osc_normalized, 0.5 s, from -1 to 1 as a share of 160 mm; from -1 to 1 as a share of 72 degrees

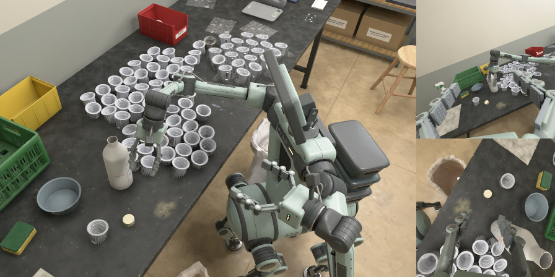R 609 -25 193, 30 24 -92, 86 -48 15, 60. L 380 265 447, 57 -82 -8, -82 -56 -11, 116. Camera 633 746 1140, -20 -65 -73, -97 26 4

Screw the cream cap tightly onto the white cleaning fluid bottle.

[0.361, 0.336, -0.480, -0.141, 0.144, 0.095, -0.04, 0.000, 0.000, 0.000, 0.000, 0.000, 0.000, -1.00]
